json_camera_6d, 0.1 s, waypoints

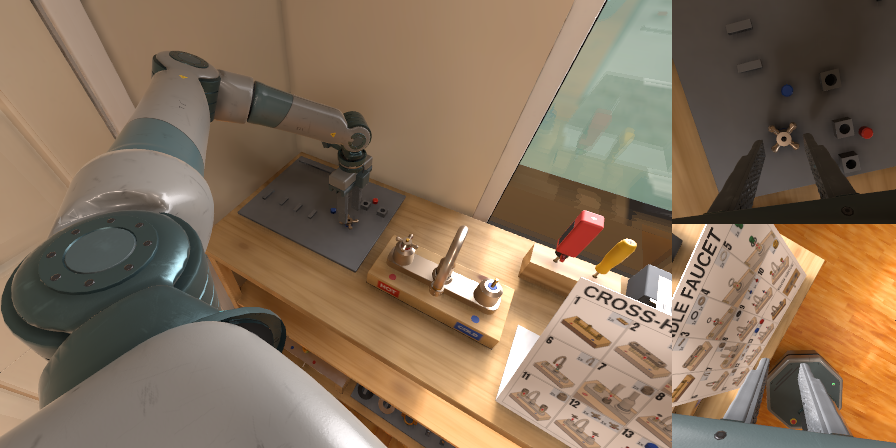R 488 269 294, 0 66 75, -21 73 -65, 40. L 39 -34 891, 0 66 75, 60 -60 53, 52. Base. Head 47 48. Camera 706, 0 -67 -75
{"right": {"position": [0.488, 0.269, 0.294], "rotation": [0.978, 0.154, -0.142, -0.209, 0.733, -0.647], "gripper": 0.040}, "left": {"position": [0.039, -0.034, 0.891], "rotation": [-0.804, -0.444, 0.396, 0.595, -0.601, 0.534], "gripper": 0.052}, "base": [0.000, 0.000, 0.000], "head": [0.825, 0.840]}

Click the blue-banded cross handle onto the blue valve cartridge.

{"right": {"position": [0.489, 0.269, 0.294], "rotation": [0.977, 0.154, -0.145, -0.211, 0.730, -0.650], "gripper": 0.040}, "left": {"position": [0.039, -0.009, 0.919], "rotation": [-0.800, -0.447, 0.400, 0.600, -0.598, 0.531], "gripper": 0.052}, "base": [0.000, 0.000, 0.000], "head": [0.822, 0.840]}
